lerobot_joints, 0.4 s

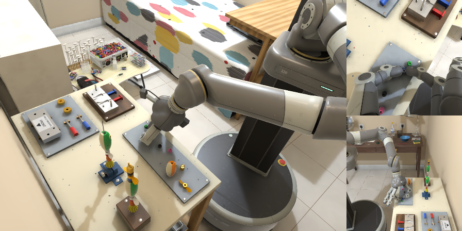R joints -36 93 -75 123 90 59 59, 469 -319 15, 9 -48 -87, -97 -25 4, 7, tips 0 -17 158, 30 121 160, 0 14 160, -30 125 156. Torso joints 761. Base. Camera 888 0 623, -62 -34 -71, -56 82 9
{"j1.pos": -36.0, "j2.pos": 92.6, "j3.pos": -75.1, "j4.pos": 123.0, "j5.pos": 90.3, "j6.pos": 58.9, "j7.pos": 58.6, "grip.pos": 5, "thumb_x.pos": 0.0, "thumb_y.pos": -16.6, "thumb_z.pos": 157.7, "index_x.pos": 30.3, "index_y.pos": 121.0, "index_z.pos": 160.3, "middle_x.pos": 0.0, "middle_y.pos": 13.7, "middle_z.pos": 160.2, "ring_x.pos": -30.3, "ring_y.pos": 125.1, "ring_z.pos": 156.4, "t1.pos": 761.2, "forward.pos": 0.0, "left.pos": 0.0, "turn_left.pos": 0.0}

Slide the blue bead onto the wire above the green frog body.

{"j1.pos": -36.1, "j2.pos": 92.7, "j3.pos": -75.0, "j4.pos": 123.1, "j5.pos": 90.4, "j6.pos": 58.9, "j7.pos": 58.5, "grip.pos": 0, "thumb_x.pos": 0.0, "thumb_y.pos": -14.0, "thumb_z.pos": 156.2, "index_x.pos": 30.3, "index_y.pos": 120.0, "index_z.pos": 161.3, "middle_x.pos": 0.0, "middle_y.pos": 7.7, "middle_z.pos": 156.7, "ring_x.pos": -30.3, "ring_y.pos": 118.1, "ring_z.pos": 162.4, "t1.pos": 761.2, "forward.pos": 0.0, "left.pos": 0.0, "turn_left.pos": 0.0}
